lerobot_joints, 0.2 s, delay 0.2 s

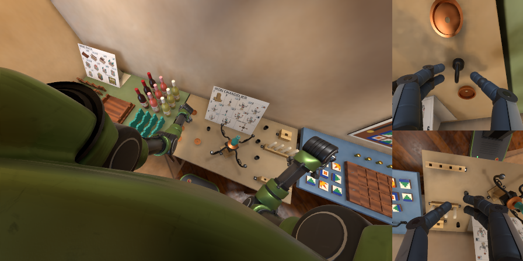R joints 21 -3 126 -31 -99 -135, 402 -399 1141, -1 3 -100, -21 98 3, 22, tips 0 -20 146, 12 19 146, -12 19 146. L joints 7 17 52 -36 -45 -104, 584 310 852, 9 -12 -99, 51 86 -5, 47, tips 0 33 145, 12 -32 146, -12 -32 146. Torso joints 844. Base. Camera 90 23 1828, 39 16 -91, 38 -92 0
{"right_j1.pos": 20.9, "right_j2.pos": -2.7, "right_j3.pos": 126.2, "right_j4.pos": -31.4, "right_j5.pos": -98.7, "right_j6.pos": -134.9, "right_grip.pos": 17, "right_thumb_x.pos": 0.0, "right_thumb_y.pos": -20.1, "right_thumb_z.pos": 145.5, "right_index_x.pos": 11.5, "right_index_y.pos": 18.6, "right_index_z.pos": 146.2, "right_middle_x.pos": -11.5, "right_middle_y.pos": 18.9, "right_middle_z.pos": 146.2, "left_j1.pos": 7.0, "left_j2.pos": 16.6, "left_j3.pos": 51.9, "left_j4.pos": -35.8, "left_j5.pos": -44.7, "left_j6.pos": -103.7, "left_grip.pos": 38, "left_thumb_x.pos": 0.0, "left_thumb_y.pos": 32.6, "left_thumb_z.pos": 145.3, "left_index_x.pos": 11.5, "left_index_y.pos": -31.8, "left_index_z.pos": 146.1, "left_middle_x.pos": -11.5, "left_middle_y.pos": -32.1, "left_middle_z.pos": 146.2, "t1.pos": 844.3, "forward.pos": 0.0, "left.pos": 0.0, "turn_left.pos": 0.0}

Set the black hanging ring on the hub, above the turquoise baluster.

{"right_j1.pos": 20.9, "right_j2.pos": -2.7, "right_j3.pos": 126.3, "right_j4.pos": -31.4, "right_j5.pos": -98.7, "right_j6.pos": -134.9, "right_grip.pos": 18, "right_thumb_x.pos": 0.0, "right_thumb_y.pos": -20.8, "right_thumb_z.pos": 145.1, "right_index_x.pos": 11.5, "right_index_y.pos": 18.7, "right_index_z.pos": 146.2, "right_middle_x.pos": -11.5, "right_middle_y.pos": 19.3, "right_middle_z.pos": 146.2, "left_j1.pos": 7.1, "left_j2.pos": 21.8, "left_j3.pos": 37.2, "left_j4.pos": -42.9, "left_j5.pos": -37.1, "left_j6.pos": -94.4, "left_grip.pos": 38, "left_thumb_x.pos": 0.0, "left_thumb_y.pos": 33.3, "left_thumb_z.pos": 145.2, "left_index_x.pos": 11.5, "left_index_y.pos": -32.7, "left_index_z.pos": 145.9, "left_middle_x.pos": -11.5, "left_middle_y.pos": -32.9, "left_middle_z.pos": 146.1, "t1.pos": 844.3, "forward.pos": 0.2, "left.pos": 0.0, "turn_left.pos": 0.0}
